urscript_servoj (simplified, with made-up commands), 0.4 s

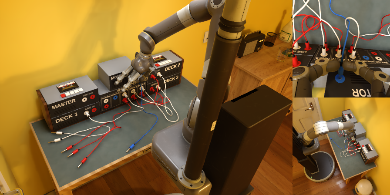R joints 54 36 56 115 -53 46 -80, 582 -52 188, 18 6 -98, -7 100 5, 5, tips 0 -15 158, 30 124 157, 0 13 160, -30 125 157. Torso joints 804. Camera -363 570 996, 63 -45 -63, -55 -83 4
servoj([0.9403, 0.6293, 0.9786, 2.0145, -0.9230, 0.7950, -1.4027])
rq_move(247)
set_thumb([0.000, -0.015, 0.158])
set_index([0.030, 0.124, 0.157])
set_middle([0.000, 0.013, 0.160])
set_ring([-0.030, 0.125, 0.157])
set_torso([0.804])

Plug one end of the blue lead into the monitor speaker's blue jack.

rq_move(255)
set_thumb([0.000, -0.009, 0.158])
set_middle([0.000, 0.011, 0.160])
set_ring([-0.030, 0.124, 0.157])
